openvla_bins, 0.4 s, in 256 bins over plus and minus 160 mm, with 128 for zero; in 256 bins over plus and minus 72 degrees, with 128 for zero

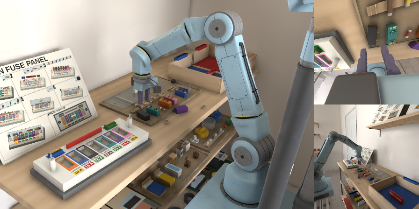R -63 -15 1265, -6 89 46, 60 -34 72, 31. Base. Camera 677, 5 -88 -47

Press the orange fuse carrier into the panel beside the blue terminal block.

173 106 179 128 127 127 109 128 128 128
